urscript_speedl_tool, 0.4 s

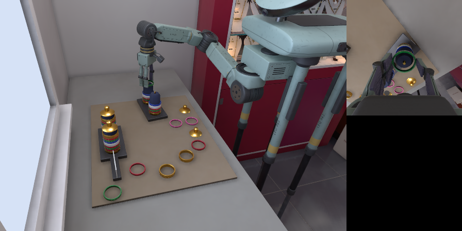R -104 545 1093, 0 100 0, 44 0 90, 58. Base. Camera 691, 2 56 83, 100 -4 0

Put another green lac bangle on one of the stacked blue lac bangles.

speedl(in_tool([0.000, 0.000, 0.090, 0.00, 0.00, 0.00]), a=5)
rq_move(151)
set_base([0.000, 0.000, 0.000])
